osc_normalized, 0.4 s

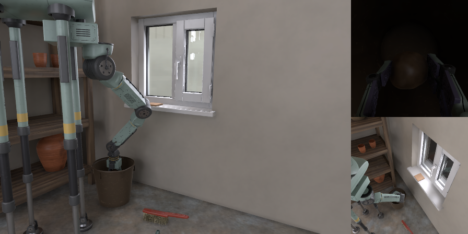R 300 405 157, 3 15 -99, 89 -46 -4, 61. Camera 236 -1192 873, 28 94 -18, 96 -28 2

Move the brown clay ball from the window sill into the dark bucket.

[0.005, 0.000, -0.463, 0.000, 0.000, 0.000, 0.05]
